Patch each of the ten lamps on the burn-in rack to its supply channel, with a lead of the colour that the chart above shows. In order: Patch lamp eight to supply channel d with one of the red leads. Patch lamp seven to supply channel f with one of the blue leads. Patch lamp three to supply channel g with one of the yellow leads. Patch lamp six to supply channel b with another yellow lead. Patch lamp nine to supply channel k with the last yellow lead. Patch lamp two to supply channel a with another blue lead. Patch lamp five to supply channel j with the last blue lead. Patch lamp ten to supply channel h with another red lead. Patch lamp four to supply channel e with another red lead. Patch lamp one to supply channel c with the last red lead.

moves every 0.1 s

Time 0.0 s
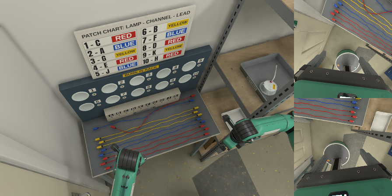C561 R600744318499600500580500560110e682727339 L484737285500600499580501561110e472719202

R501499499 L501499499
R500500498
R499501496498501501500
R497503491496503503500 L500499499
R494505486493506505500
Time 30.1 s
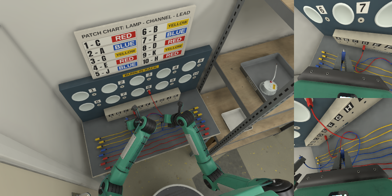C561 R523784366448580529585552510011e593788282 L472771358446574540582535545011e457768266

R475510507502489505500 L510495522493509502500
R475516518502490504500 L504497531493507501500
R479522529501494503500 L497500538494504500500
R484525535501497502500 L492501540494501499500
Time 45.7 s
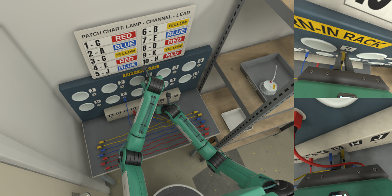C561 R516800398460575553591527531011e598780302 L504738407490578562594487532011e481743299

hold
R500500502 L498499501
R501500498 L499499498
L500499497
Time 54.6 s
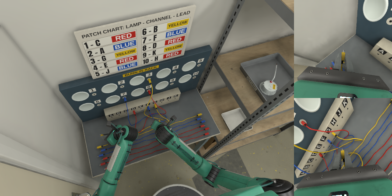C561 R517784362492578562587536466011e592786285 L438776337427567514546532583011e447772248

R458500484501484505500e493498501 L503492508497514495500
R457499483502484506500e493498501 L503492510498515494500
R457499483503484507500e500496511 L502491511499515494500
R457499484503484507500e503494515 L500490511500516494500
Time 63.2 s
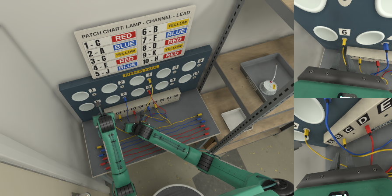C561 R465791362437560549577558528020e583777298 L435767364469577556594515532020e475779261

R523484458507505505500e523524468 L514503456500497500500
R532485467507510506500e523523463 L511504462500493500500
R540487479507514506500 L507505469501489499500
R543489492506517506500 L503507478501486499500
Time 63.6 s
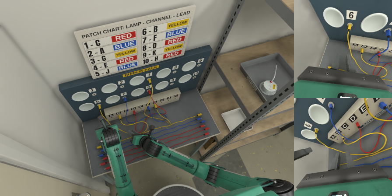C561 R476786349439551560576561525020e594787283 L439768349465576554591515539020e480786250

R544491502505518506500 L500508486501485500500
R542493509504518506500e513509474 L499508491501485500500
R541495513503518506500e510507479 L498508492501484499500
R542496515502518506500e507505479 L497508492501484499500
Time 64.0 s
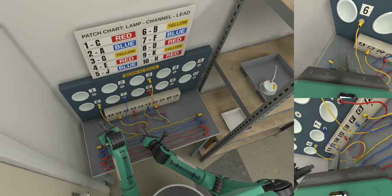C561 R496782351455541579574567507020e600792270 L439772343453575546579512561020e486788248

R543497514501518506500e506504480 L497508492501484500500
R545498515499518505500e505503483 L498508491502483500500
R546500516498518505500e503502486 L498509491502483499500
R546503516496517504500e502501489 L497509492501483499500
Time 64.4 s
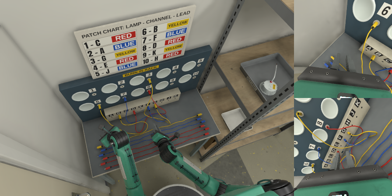C561 R516782358474539588568573488020e603794263 L437777339444575535561510579020e493789249

R545504516495516502500e502501493 L496509492501483500500
R545506516493514500500e501500497 L496508492502483500500
R545506516492513499500e500500501 L497509491503483500500
R546506516491513497500e498499506 L497508492504484500500
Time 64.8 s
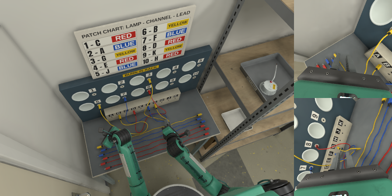C561 R535784365492548587562571467020e604794261 L435781336437574522539507592020e498788250

R546505517489513494500e495499511 L496509492504485501503
R545502517488512492500e492497516 L495508492504485501500
R543500517488511491503e492496520 L495509492504485501495
R541502516488511491500e492496523 L496508493504487501500
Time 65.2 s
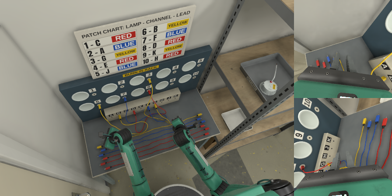C561 R554786373513562578561557445021e602793267 L433785333432573511517501599018e502788251

R539504514487511491500e493495524 L497509493504488500500
R537508513487511491495 L496511495503488500500
R535511513487511491500 L495514496502488499500
R533515512488511491500 L495516497502488498500
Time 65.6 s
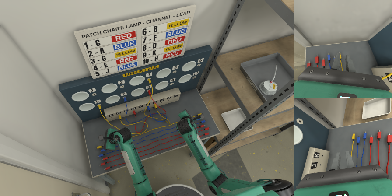C561 R571790379533572561556536426018e600791276 L431790331431572502499496600018e504787252

R532517511488511491500 L496518498501488498500
R532519511488512492500 L496519499500487498500e494496510
R530519511489513493500 L495518499500487497500e491495512
R527519509489513493500 L495517498499488497500
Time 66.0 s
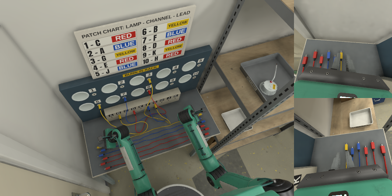C561 R584798385551576539545515412018e598788286 L429799331435575489479496598018e503786257

R522516507490512494500 L497516498498489497500
R514510504492509496500 L499510499498492498500
R506504502494506498500 L500504499498496498500
L500500499
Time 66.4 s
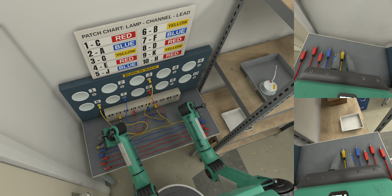C561 R591804387561576521532501405018e596784293 L428804330439577479467500595018e502783261

R500499499499501500500
hold
hold
R500500499
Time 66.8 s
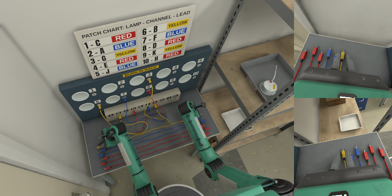C561 R591804387561576520531500405018e596784294 L428804330439577479467500595018e502783261

hold
hold
R500499499
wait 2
R501502500 L498502499
R503504500 L496504498
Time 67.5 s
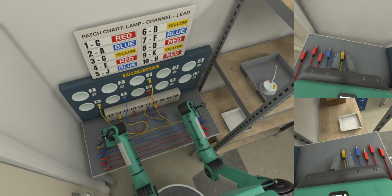C561 R591804387561577520531500405018e596784294 L427804330439577479467500595018e502783261

R504507501500499500500 L495507498
R504509501 L496510499
R502511500 L499512499
R501512500e504501501 L500511499
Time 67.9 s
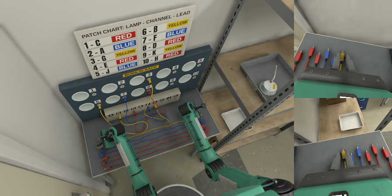C561 R592808388561577520532500405018e597784293 L426809330439577479467500594018e501784260

R501509499 L501509499
R501505499 L501505499
hold
hold
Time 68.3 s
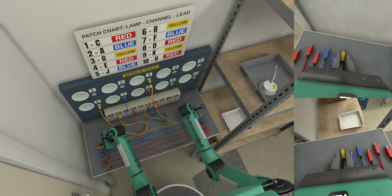C561 R592811388561576521532500405018e598785293 L426812330439577479467500595018e501784260

R500499499500500500482 L500499500500500500482
hold
hold
hold
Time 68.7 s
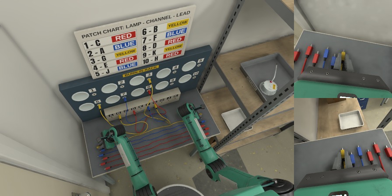C561 R592811388561576521532500405011e598785293 L426812330439577479467500595011e501784260

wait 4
R501498500
hold
hold
hold
R500495499503498501500 L500495499502502502500
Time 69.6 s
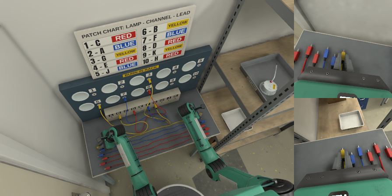C561 R592811388561576520532500405011e598785293 L426812330439577479467500595011e501784260

R500489499506495502500 L500488499505504503500
R500478498508493502500 L502477499506506503500
R500467498508492501500 L506467500506506503500
R497462496508489501500 L516462504507508502500e506503492
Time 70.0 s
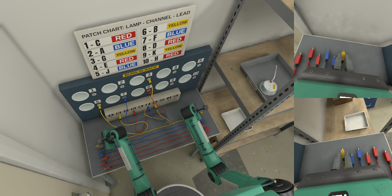C561 R592804388557576532539509409011e601787289 L426805330436576488474493596011e503786256

R494463495508485501500 L528462508509512501500e499506486
R492467493506484501500 L538467511510514499500e503506485
R491473492503484502500 L544472513511514497500e504505487
R490482493501485502500 L548479516510514495500e502504490
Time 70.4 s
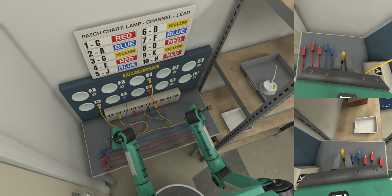C561 R588788385544573552560519423011e606790284 L442788335436576514494477597011e505789250

R490491493498485502500 L548486518508514494500e505502493
R490496492496486502500 L547490520507514493500e499501497
R490497492495487503500 L548491520507513493500e501500500
R489498492495487503500 L547491520506513493500e499500502
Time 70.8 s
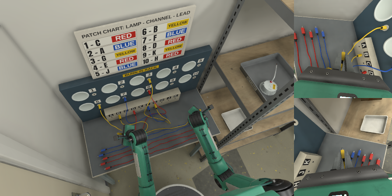C561 R584786382530577557575518436011e610791282 L463783344448578535511466593011e506789248

R490498492496486503500 L548490520505513493500e497498505
R491498492496486504500 L547490520505514493500e503498506
R491498492496486504500 L547490520506514493500e500498506
R490498493496486504500 L547491520507514493500e494498505
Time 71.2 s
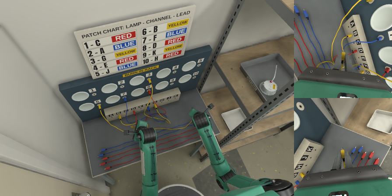C561 R580785379514581556586519452011e612791281 L484779353465579550525457587011e506789250

R488498495496486504500 L547491519508514494500e499498504
R488498497497486505500 L546491519509515494500e503499502
R489498498498486505500 L546491519509515494500e492499503
R489498498499486505500 L545492520510515494500e490499504
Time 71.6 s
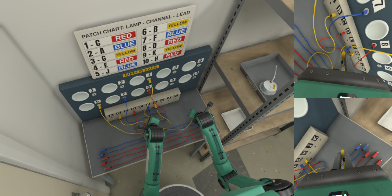C561 R575785378496584554593523470011e615791281 L504776362484575565539444573011e505788251

R489499497500486505500 L544492520511515495500e498499503
R490499496501486506500 L545492520511515495500e504499503
R490498495503485507500 L545491519511515495500e504498505
R490498495504485507500 L545491519510515495500
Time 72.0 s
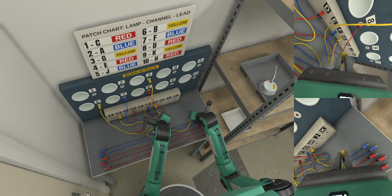C561 R571785377480583552595530488011e619792280 L522773370503565576547433557011e506788252

R490499496505485506500 L544491520511515495500e491495511
R488502501506485506500 L543492524511515494500e481492517
R485506508506486506500 L539494528510515494500e485490522
R482512519506487506500 L532495537509514495500
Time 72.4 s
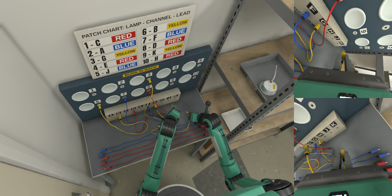C561 R566785377461576552591539512011e624792278 L541770380525552582552422534011e501784259

R481517530505488505500 L524496544508512496500
R482519538504492503500 L509499547506508497500
R484520540503497501500 L495501546
R486518535503499500500 L488501538501501500500
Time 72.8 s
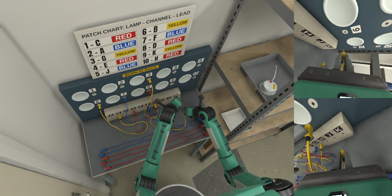C561 R557795393449570550586543528011e623790287 L549770402540542581552416518011e499776273

R489514528502500500500 L488501529
R494508517 L492500517
R497503508 L495499508
hold
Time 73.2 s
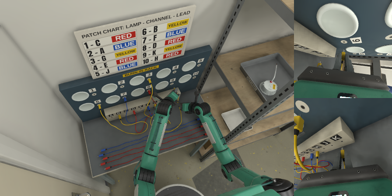C561 R554799402449569551586542529011e620788293 L545771411540542581552416518011e498770280

hold
L499499499
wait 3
R499498499
L499499498
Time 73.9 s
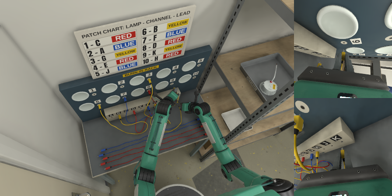C561 R554799402449569551586542529011e620788293 L545770411540542581552417518011e498770280

hold
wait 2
R499499502 L497500502
R498500505 L496501505
R497501507499499500500 L495501508500501500500
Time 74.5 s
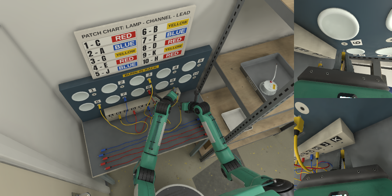C561 R554799404449569551586542529011e619787294 L544771412540542581552417518011e498770281

R497501508 L495500509
R498499508 L496499508
R498498506 L497498506
R497498505 L498498505
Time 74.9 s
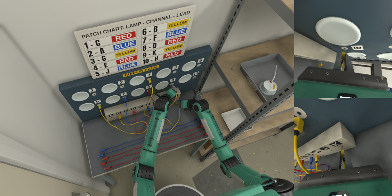C561 R553800407448570550586543529011e618785297 L543772416541543581552417518011e497767284

R497499505 L497498506
R497499506 L497499506
R496498508 L496499507
R496499509 L496499508
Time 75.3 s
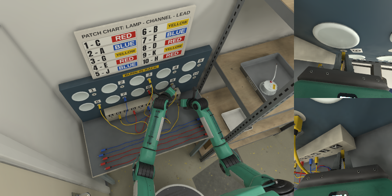C561 R552800409449570549586542529011e617784300 L542771419541543581552417518011e497764286

R496499509 L496499509
R497499507 L496499507
hold
R497498506502501500500
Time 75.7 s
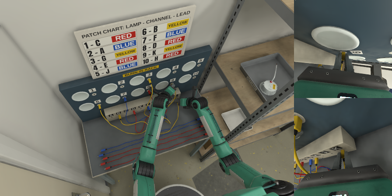C561 R552800410448571549586542529011e617783301 L542771420541543580552417518011e497763287

hold
hold
R498498502 L498499502
R500498498 L499499499
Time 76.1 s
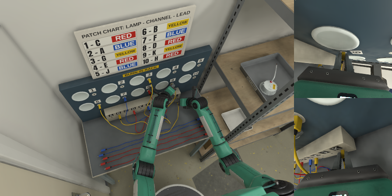C561 R552800410449571549586542529011e617784301 L542771420541543580552417518011e497763287

L499499498
R499498498500500500515 L499499498501499500514
R499498499500500500509 L498499499501499500509
L499499499500500500500
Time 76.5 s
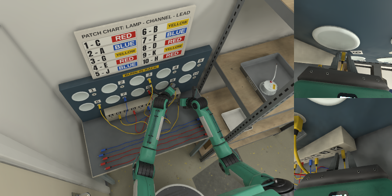C561 R551800410449570550586542529020e617784300 L541771420540542581552416517020e497764286

hold
hold
hold
L499499499
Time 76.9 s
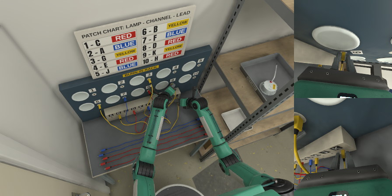C561 R551800410449570550586542529020e617784300 L542771420541542581552417518020e497764286

hold
hold
hold
R502496496 L498497494
R505492492 L497495488e493505495
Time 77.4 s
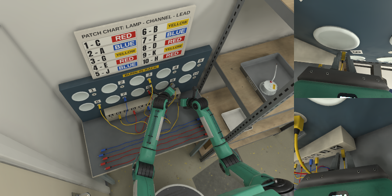C561 R552799410449570550586542529020e617784300 L541771419541543581552417518020e497765286

R510486481 L498493477
R514482469 L502492465501500500500
R515482460 L508494457502500501500
R515483456 L513495454503499501500
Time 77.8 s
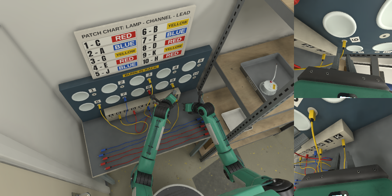C561 R558792396449570550586542529020e623788292 L543768403540541582553417516020e495773276

R515484454500501500500 L511496452504498502500
R516485454499503499500 L505497451504496503500
R517487459499508498500 L491498452502491504500
R517489466498513496500e495507471 L477498455500486505500
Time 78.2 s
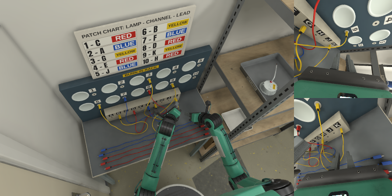C561 R566786377455571554589540521020e629792278 L543767383529540587555419519020e499785258

R513494477498515495500 L466502462499483506500
R510497488498517495500 L460506469499482505500e511513466
R509500496497517495500 L457511474498481505500e511511470
R507501500497517496500 L456513476498481504500e513508472
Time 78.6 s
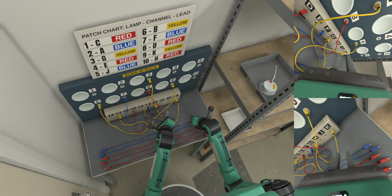C561 R570785373472576559594535500020e623794271 L528770371506543590555423533020e504791243

R507501501498517495500 L456513476497480503500e514506474
R508501501498517495500 L456514475496480503500
R508501501498517495500 L456515475494481502500
R507501501498517495500 L456516476493482501500
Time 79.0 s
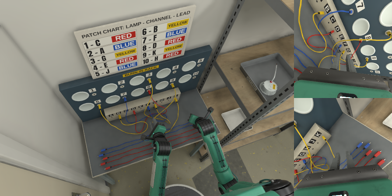C561 R574786374495579561592527472020e614794271 L507777359477549584544428554020e510793232

R507501502499517495500 L456515476492482500500e509501492
R508501502500517496500 L456513476491482500500e506500496
R508501502501516496500 L455512476490483500500e504499500
R508502501502515497500 L455512476489484500500e502499503
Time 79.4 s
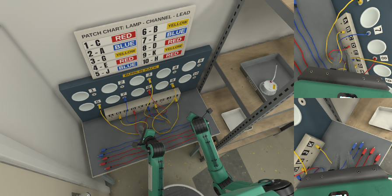C561 R577787375513579560585522452020e607793272 L490782350459558571530435570020e512793229

R509502502503515497500 L455511476489484500500e499500506
R508501502503514497500 L455510477488485501500
R508502502502514497500 L455511477487486501500
R508503502502514497503 L456512477487486502500
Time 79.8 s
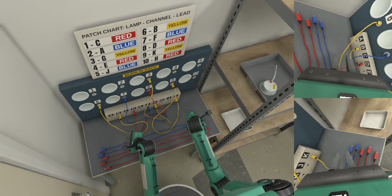C561 R581788376529576558574521436020e603792272 L470787340446568549513449585020e511793232

R508506502501513497500 L458513479486487502500e487498514
R508510502500513498500 L459514481485487501500e484497517
R508513503498514498500 L461516484485487500500e485496519
R507516502496514497503 L464518486485487500500e486496520
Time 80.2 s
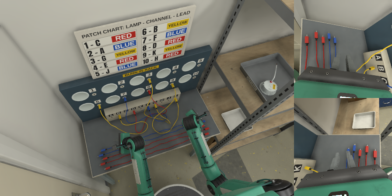C561 R584794378545575548557517420023e598791274 L450795331437576518494472596020e505792238

R507517502495514497496 L466518487485487500500e485495520
R507518502495514498500 L467517488486487500500
R506516501494514498500e491493517 L471516490487488500500
R505515500493513497500e496493521 L477515491489489499500
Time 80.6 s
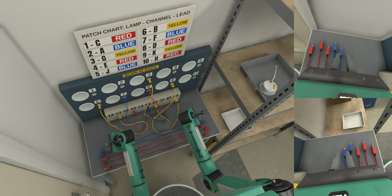C561 R587801378556576533542509410019e593788280 L438802327436577493477490597020e499790247

R504509501493510497500e497493520 L487509494491491498500
R502504500494507498500 L495504497494494498500
L499500499497497499500
hold
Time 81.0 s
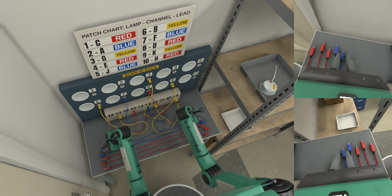C561 R588804379561576521532500405019e592786286 L434805326439577479468500595020e496788252

hold
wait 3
L501499500
R501500500
L501499500
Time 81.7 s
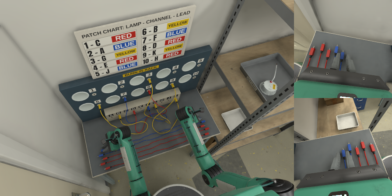C561 R587804379561576521532500405019e592786285 L434805326439577479468500595020e496787252

hold
hold
hold
R503501500 L499501498
R505504501 L497504498
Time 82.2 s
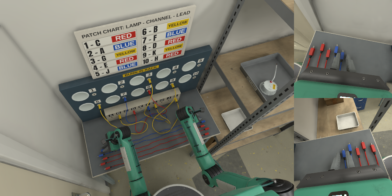C561 R588805379561576521532500405019e592786286 L434805326439577479468500595020e496787252

R506507501 L497507498
R505509501 L497509498
R503511500 L498510498
R501511499 L500510499
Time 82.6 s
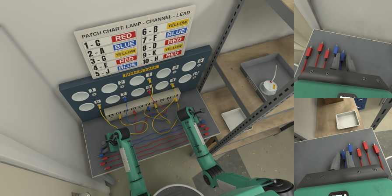C561 R590809380561576521532500405019e593787285 L433810325439577479468500595020e496788251

R501509499 L501508499
R501505499 L501505499
R500502499 L500502500
hold
